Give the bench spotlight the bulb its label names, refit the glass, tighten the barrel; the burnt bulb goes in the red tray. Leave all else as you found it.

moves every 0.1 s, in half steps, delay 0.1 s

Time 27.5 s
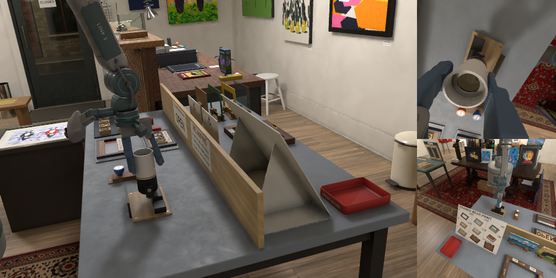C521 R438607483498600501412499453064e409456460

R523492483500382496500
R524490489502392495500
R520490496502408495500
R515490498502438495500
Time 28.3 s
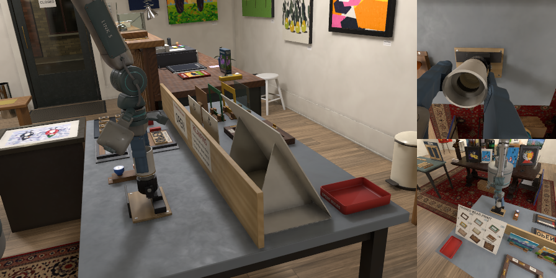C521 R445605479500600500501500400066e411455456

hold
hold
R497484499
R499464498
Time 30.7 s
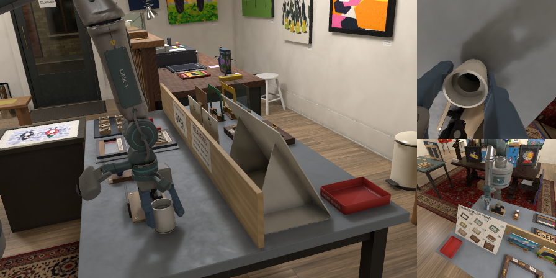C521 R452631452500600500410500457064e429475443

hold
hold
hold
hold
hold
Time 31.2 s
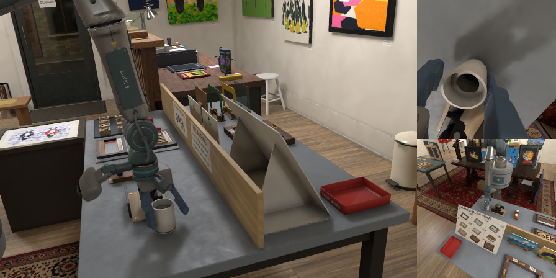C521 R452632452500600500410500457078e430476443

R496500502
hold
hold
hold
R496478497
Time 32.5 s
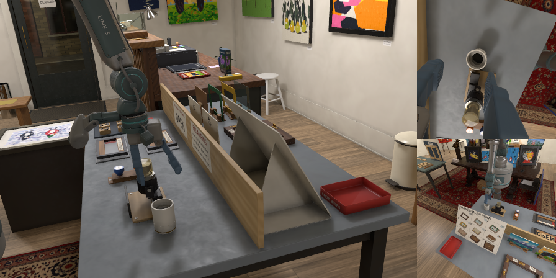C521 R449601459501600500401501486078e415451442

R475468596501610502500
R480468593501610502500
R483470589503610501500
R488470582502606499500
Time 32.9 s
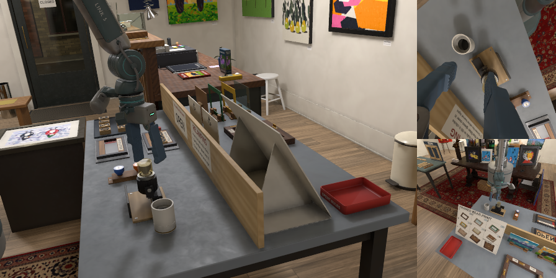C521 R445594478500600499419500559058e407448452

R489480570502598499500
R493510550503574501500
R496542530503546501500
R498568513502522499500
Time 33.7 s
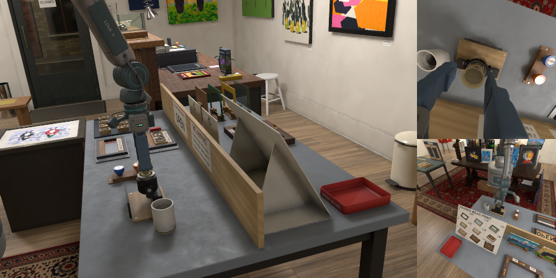C521 R443606492500600499473501596058e407457464

R500506496502500499479
hold
hold
hold
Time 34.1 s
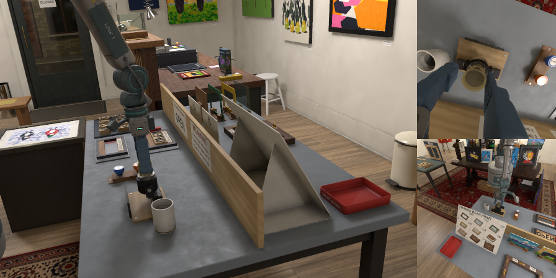C521 R443607491500600500473500596046e408459464

hold
hold
R497502499500500500493
R497502499500500500504
hold
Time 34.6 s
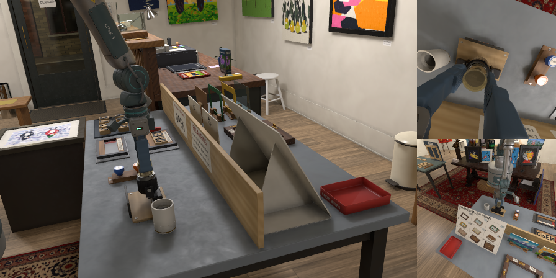C521 R443607491500600500473500596041e408459464

hold
hold
hold
R497482499
R497460499
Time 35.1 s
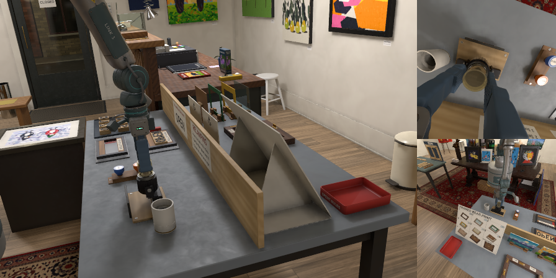C521 R443607491500600500473500596041e408459464

R499436498
R496428497
R486428499
R470440499
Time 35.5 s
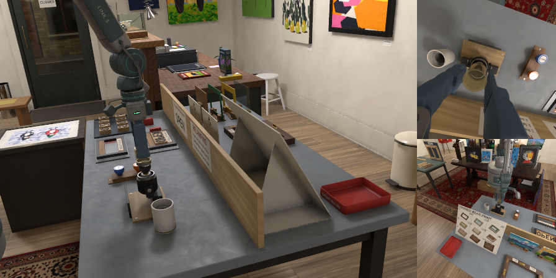C521 R443594491500600500473500596041e404451460

R438474500
R409510500
R395546501
R402566499
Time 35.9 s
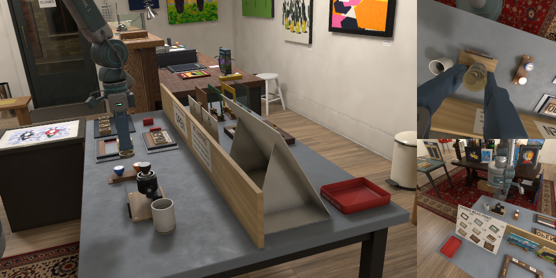C521 R429590492500600500473500596041e396443460

R418586497
R439600497
R462612498
R478614498
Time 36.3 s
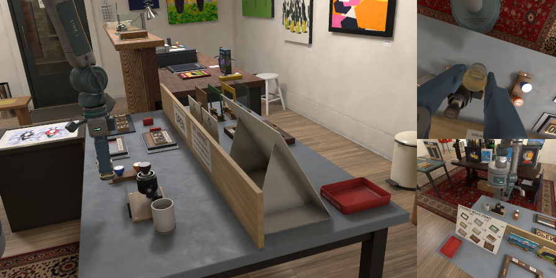C521 R414608492500600499473501596041e395451470

R492602498
R496582497
R499554498
R499530498
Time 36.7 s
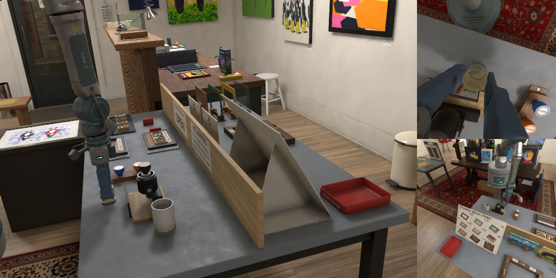C521 R413627492500600499473500596041e401469479

R499512498
R501504497500500500515
hold
hold
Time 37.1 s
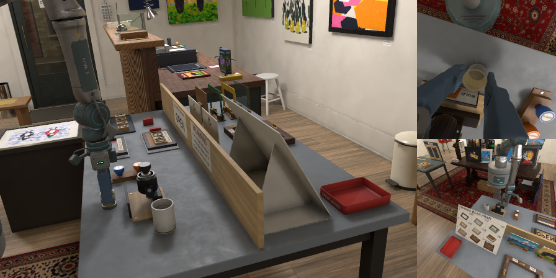C521 R413630492500600500473500596041e402472480

hold
hold
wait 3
R500502496
hold
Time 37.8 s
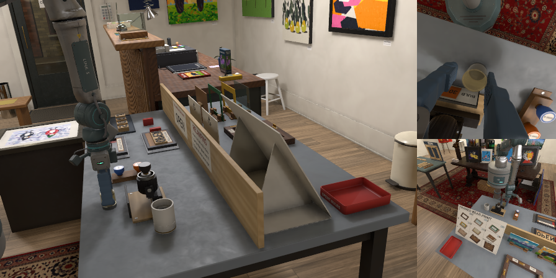C521 R413630492500600500473500596056e402472480

hold
hold
R498490501
R498474505
R497450504
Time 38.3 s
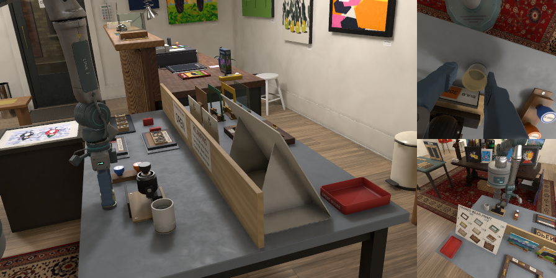C521 R413629492500600500473500596056e402472480

R500432500
R512418498
R530414497500500500497
R553422496
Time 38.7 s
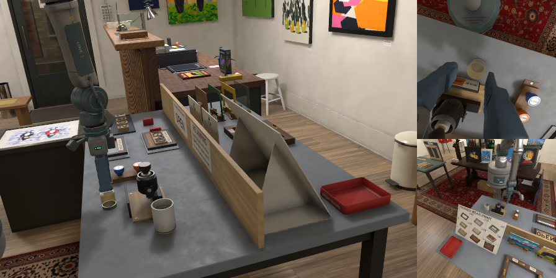C521 R413617492500600500473500596056e398461476

R572434494
R584442495
R587444496
R580450497
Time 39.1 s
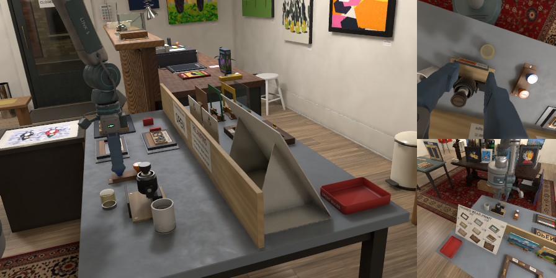C521 R427602492500600500473500596053e399451466

R573462496
R553496496
R533530498
R514556497
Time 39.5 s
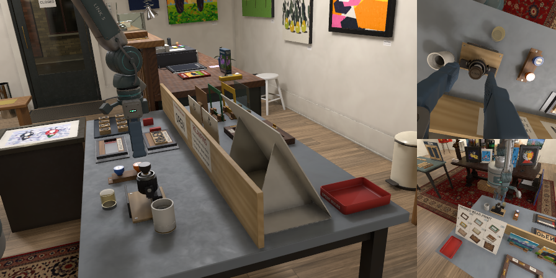C521 R442595491500600500473500596053e403450460

R505560497
R499548494
R500530491
R501514493
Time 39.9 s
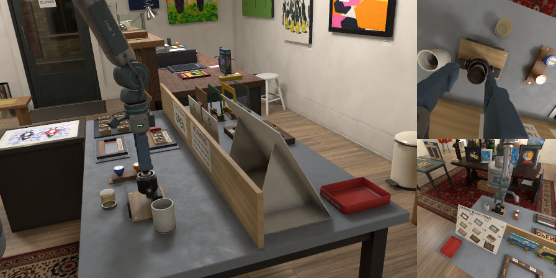C521 R444605491499600499473500596053e408458463

R499506494
hold
R498502496500500500469
hold
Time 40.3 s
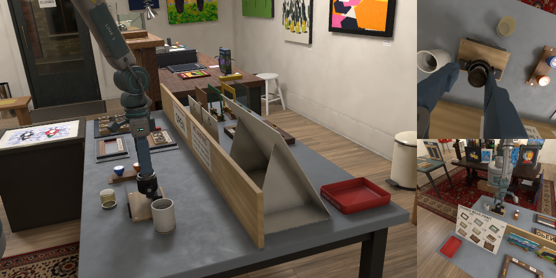C521 R444607490500600500473500596053e409459463

hold
hold
hold
hold
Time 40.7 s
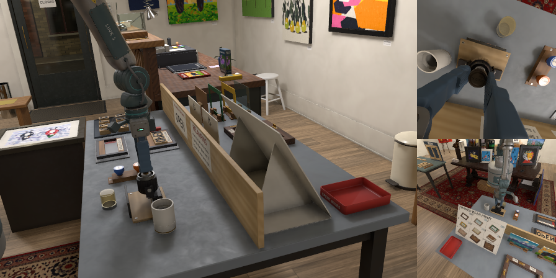C521 R444607490500600500473500596033e409459463

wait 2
R497486499
R497472499
R497454499
R496446497
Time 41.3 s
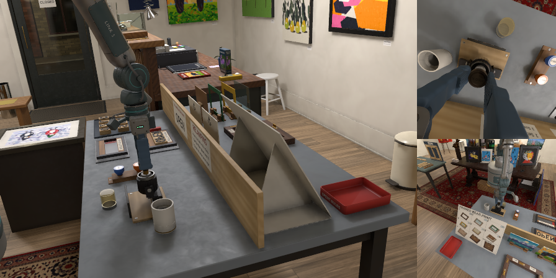C521 R444604490500600500473500596033e408457462

R499432498
R502416499
R500416500
R499434498
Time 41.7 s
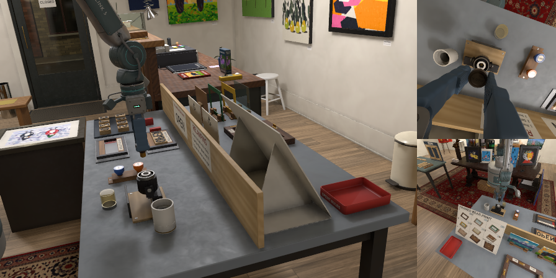C521 R444589490500600500473500596033e403447458

R499464498
R499488498
hold
hold
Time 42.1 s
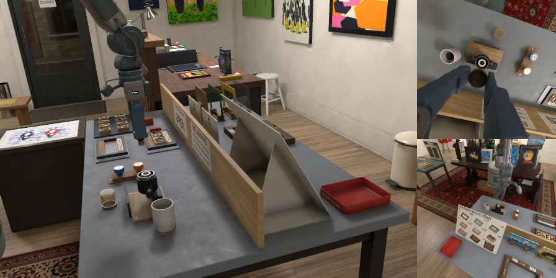C521 R444582490500600500473500596033e399442455

hold
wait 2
B499495500
B498487500
B496476500
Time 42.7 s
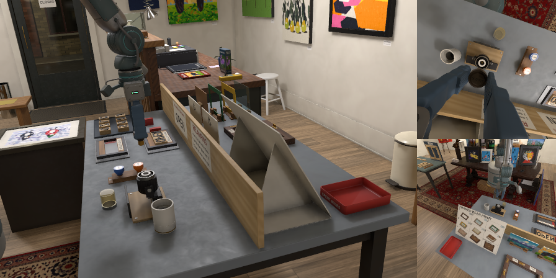C521 R444582490500600500473500596033e399442455

B494466500
B492457500
B491449500
B490442500
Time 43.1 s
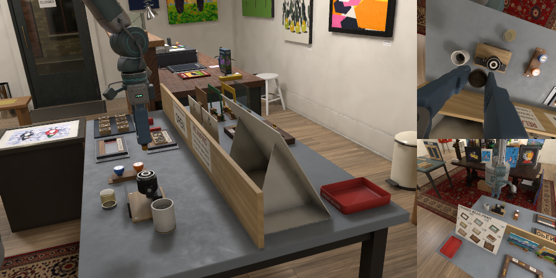C521 R449582478500600500473500596033e404442443

B489435500
B489431500
B488428500
B488427500
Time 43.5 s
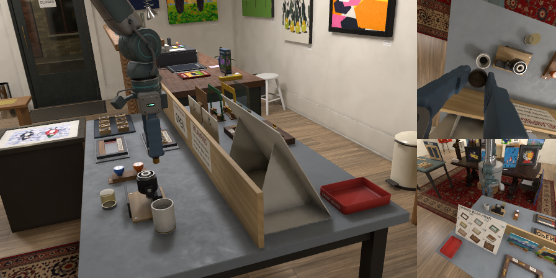C521 R460582455500600500473500596033e414442420

B487427500
B488428499
B488431500
B489436500
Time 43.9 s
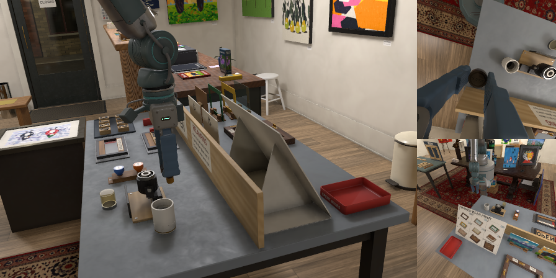C521 R472582427500600500473500596033e427442393

B490442500
B491449500
B493457500
B494466500
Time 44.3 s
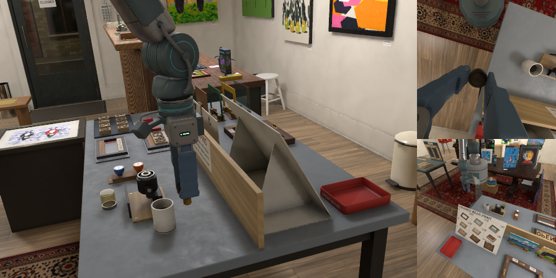C521 R481582405500600500473500596033e436442370

B496476500
B498486500
B501495500
B507496501
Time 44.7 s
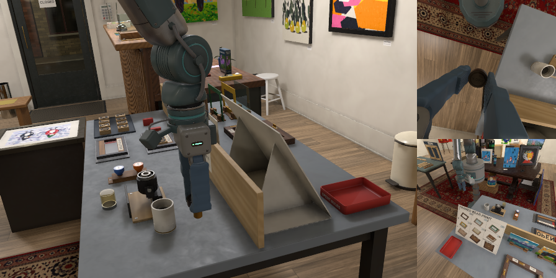C521 R486582395500600500473500596033e441442360

B514493504
B523487506
B531482508
B539478510
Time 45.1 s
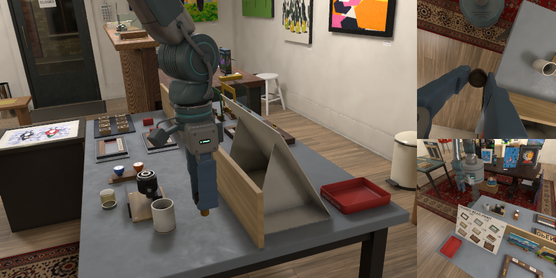C521 R490582397500600499472501596033e446442361

B546474512
B552471514
B557469515
B561467515
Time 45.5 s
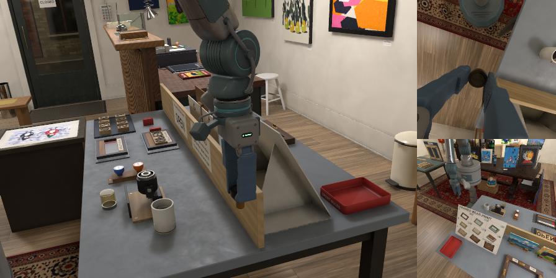C521 R508582402500600500469500595033e465442365

B564465516
B565463517
B566463517
B565464516
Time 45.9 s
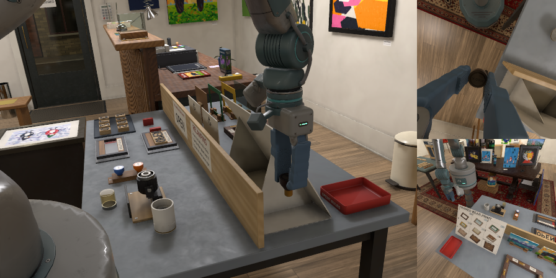C521 R532582410500600500465500594033e491442371

B564465516
B560467516
B556469515
B551471513
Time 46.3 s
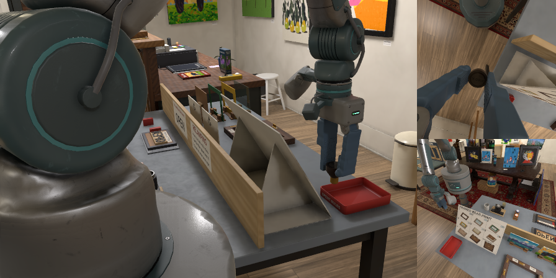C521 R557582420500600500461500592033e517442379

B545474511
B538479510
B530483508
B523487506
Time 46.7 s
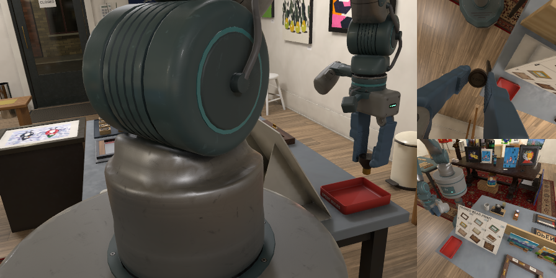C521 R575582427500600500457500591033e533440385

B514492503
hold
hold
hold
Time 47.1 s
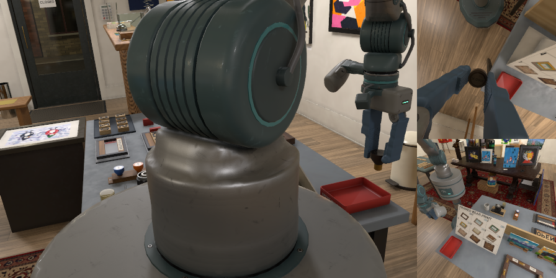C521 R581582430499600500457500590033e540440387

hold
hold
hold
hold
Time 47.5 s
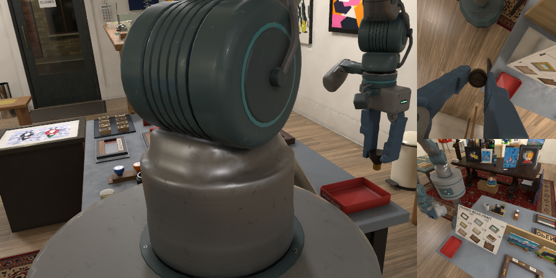C521 R581582430500600500457500590033e540440387

hold
R499510519
R505522543
R511538574
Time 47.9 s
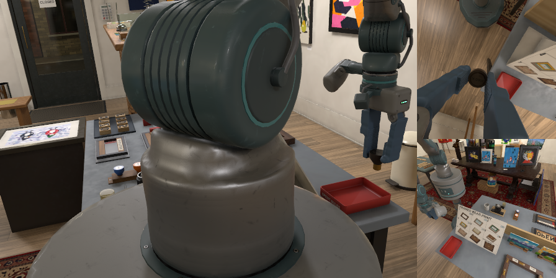C521 R581582431500600500457500590033e540441388

R514548595502500499500
R513554607
R513554607
R515554606
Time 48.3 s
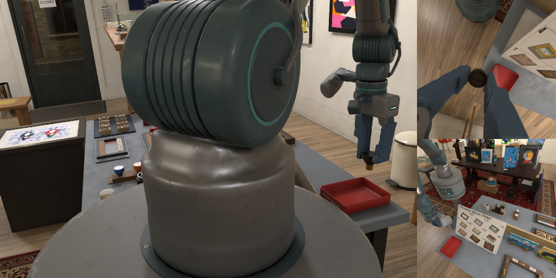C521 R584591448500600499457500590033e543454399

R515558601
R513566589
R508574573
R506584552
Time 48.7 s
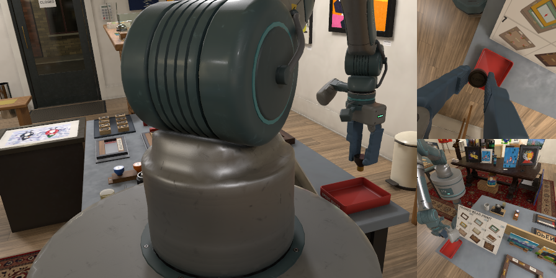C521 R588603468500600499457501590033e545473410

R504590532
R501590513
R497582504
R496560500
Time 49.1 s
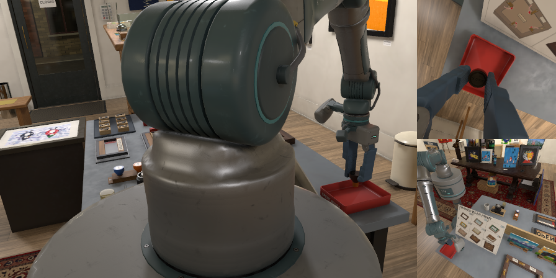C521 R590620476500600500457500590033e547492416

R496538497
hold
R496506497500500500517
hold
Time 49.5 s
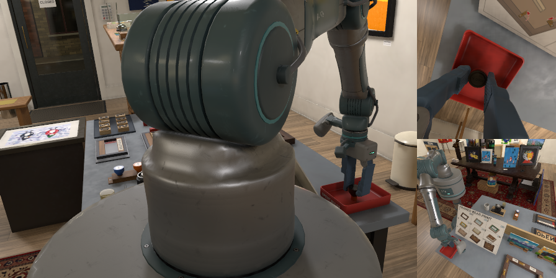C521 R589629476500600500457500590033e548499417

hold
hold
hold
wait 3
R496500500
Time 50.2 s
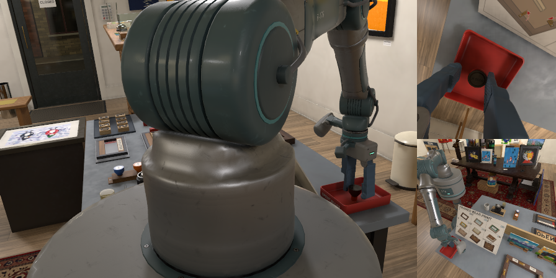C521 R589629476500600500457500590050e548499417

hold
hold
hold
R494484501
R491462505
